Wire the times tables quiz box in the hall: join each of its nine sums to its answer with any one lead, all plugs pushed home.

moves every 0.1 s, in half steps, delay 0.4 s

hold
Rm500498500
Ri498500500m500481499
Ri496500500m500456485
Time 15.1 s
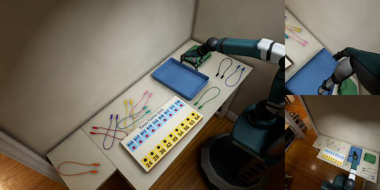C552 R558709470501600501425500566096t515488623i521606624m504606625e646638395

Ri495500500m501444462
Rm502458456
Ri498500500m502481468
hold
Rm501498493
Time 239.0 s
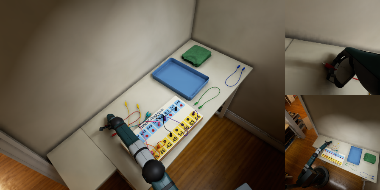C552 R421769398469595494479500598001t517535607i518555609m507545563e496700303

Rt499490499i498513499m500498507
Rt500495500i499508500m500498507
Rt500501500i499501500m500500506
Ri500499500m500500505
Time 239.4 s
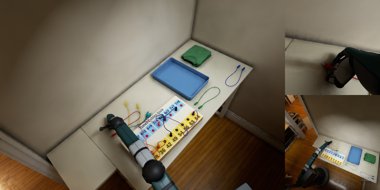C552 R421769398469595493479500598007t517530607i519560608m507545563e496700303

Rt500501500
hold
hold
hold
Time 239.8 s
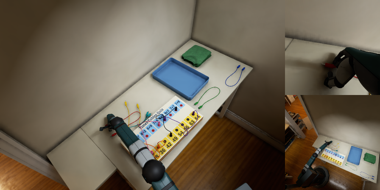C552 R421769398469595493479500598018t517524607i517570608m507544572e496700303

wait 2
R500498500
R500490500
R500480500
R500468500
R500460500
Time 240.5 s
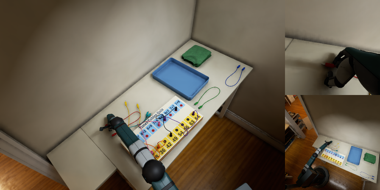C552 R421769398469595493479500598017t517524607i517570608m507543574e496700303

R500464498
R500474500
R500486500
hold
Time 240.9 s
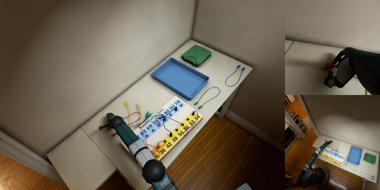C552 R421765398469595494479500598017t517524607i517570608m507543574e496698302

hold
hold
hold
hold
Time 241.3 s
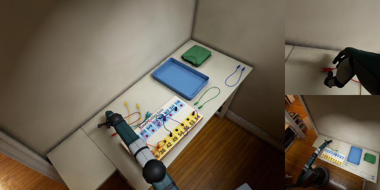C552 R421759398469595493479500598017t517524607i517570608m507543574e496696302

hold
hold
R502484498t501503500i501497500
R504466492502496498500t500503499i500496499m500500499
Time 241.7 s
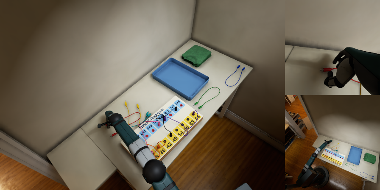C552 R421759398469595493479500598017t517524607i517570608m507543574e496696302

R520458469502490492500t500503500i500497500m499500500
R537466444503484486500t500503499i500496499m500500499
R548496428505482484500t500501500i500500501m500500501
R545528430505482486500t501502499i501496499m500500499
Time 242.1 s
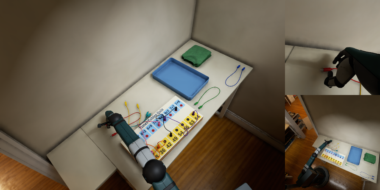C552 R421758398469595493479500598017t517525607i517569608m507543574e497695302

R530542453503486488500t500499500i500501500m500500501
R513538479500492492500
R502522494
R500508498
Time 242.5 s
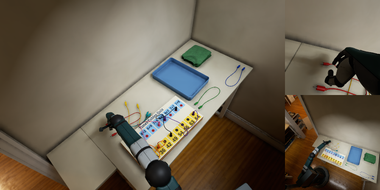C552 R428753387477597494469499595011t517528606i518565607m506543573e501677295

hold
hold
R500512500
R500524500
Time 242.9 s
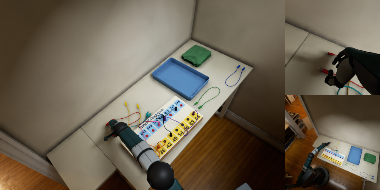C552 R433760381483598494463500593012t517528606i518566607m506543574e502673292

R500536500
R500540500t500504500i500495500
R500530500t500504499i500496499m500500499
R500520500t500504500i500496500m500501500
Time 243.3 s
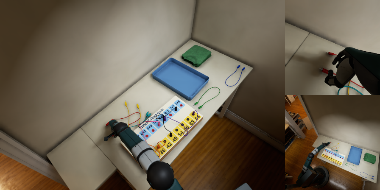C552 R433761381483598494463500593012t517528606i518566607m506543574e502674293

R500508500t501504499i501496499m500500499
R500502500t502509497i502491496m500500497
R500500500498508508500t500499500i500499500m500500501
R502500498495520516500t500503499i500496499m500500499
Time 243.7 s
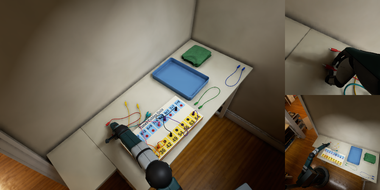C552 R433769381484598493463500593008t517530606i518563607m506543574e501677294

R502500498493530526500t499498501i499503502m500500502
R502500500492536534500i499504502
R502502500495532530500t500497502
R500502498495522522500t500498501i500501500
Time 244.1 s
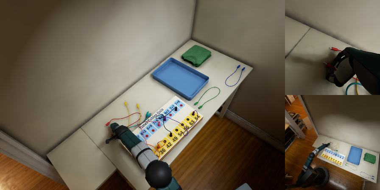C552 R432770381481598493465500594002t518534605i519559606m506543572e501678295

R500500500497512514500t500499501
R500500500
R500500500500500500500
hold
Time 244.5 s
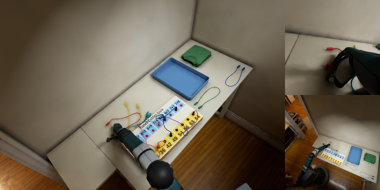C552 R432770381460591496488499599005t518533606i518562608m506543574e502675294

hold
hold
R502500500500502502500t500498500i500503500
R502500500500504504500
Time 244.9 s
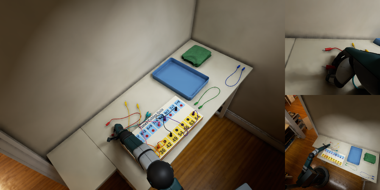C552 R432770381454589497494500600006t518532607i518562608m506543574e502675293

R502500500500506508500
R504500500499510512500
R504502500499512514500
R504506498499510514500t500505500i500495500
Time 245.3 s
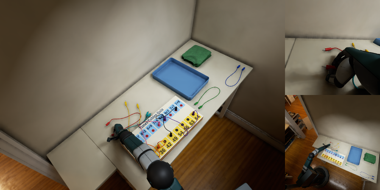C552 R432770381454589497494500600007t518531607i518562608m506543574e502675293

R504510498500506508500
R502510500i500495500
R500510502500500500500i500495500
R500510500t499500499i500497499
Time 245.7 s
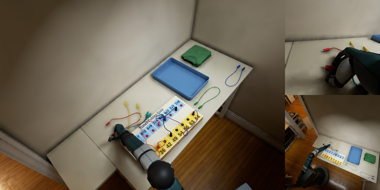C552 R432770381447585501501500600009t518530607i518565608m506543574e503674293

Rt500507495i502492495m500500498
R500508498t501514491i503487491m500500497
R500500498t501517491i503484491m500500497
R500486500m500500497
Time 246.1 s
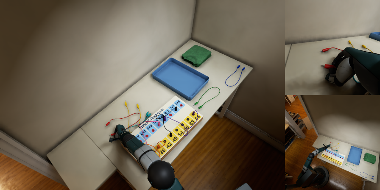C552 R432770381444583503504500600003t518534607i518560608m506543574e503674293

R500470500t500515492i502486493m500500497
R500460500t500511494i501490495m500500497
R500464500t499507496i500494497m500500497
R500474500m500500497
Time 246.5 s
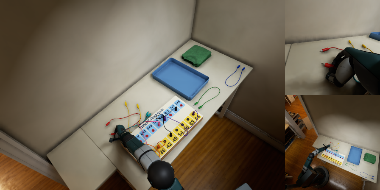C552 R432770381444583502504500600001t519535605i519558606m506543571e503674293

R500486500m500500497
Rm500500497
hold
hold
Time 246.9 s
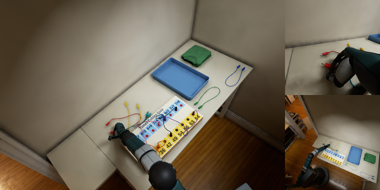C552 R432763381444583502504500600000t519535606i519557607m507544568e504671291

Rm500501499
R500498500
R502484498504496496500
R506466498510490492500
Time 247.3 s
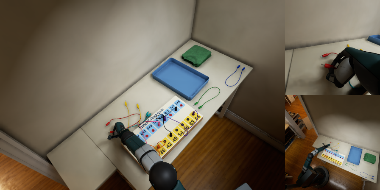C552 R432762381444583502504500600001t518535606i519557607m507544564e505670291

R514450497519480483500
R524442495527470473500
R536440494534466468500
R549442490536466466500
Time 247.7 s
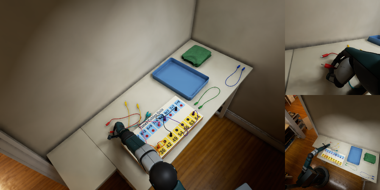C552 R433760381445583502503499600001t518535606i519557607m507544563e505669290

R559446489536468464500
R567450487536470464500t501508496i502493497
R573456486536472462500t501510494i502491495
R577460486536474460500t501511493i502490494
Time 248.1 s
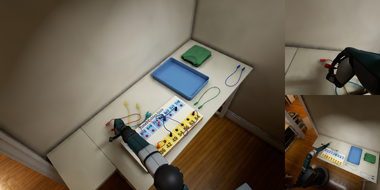C552 R438749380460591510481481596001t518535606i519557607m507545563e510661285

R579464486534476460500t501513492i502488493
R579470488534478458500t501515492i502487492
R577478488534478456500t501516491i503485491
R573488488534478454500m500501499
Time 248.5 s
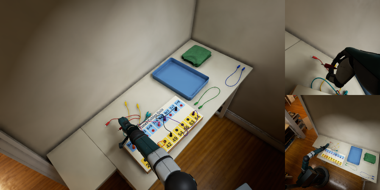C552 R454738378482594529453465581001t518535606i519557607m507545563e518652277

R565502489534478454500t501518490i503483490
R558518493534478454500t501516491i502485491
R544542494532480456500t501512494i502488494m500500499
R532556496530482459500t500508496i501492496
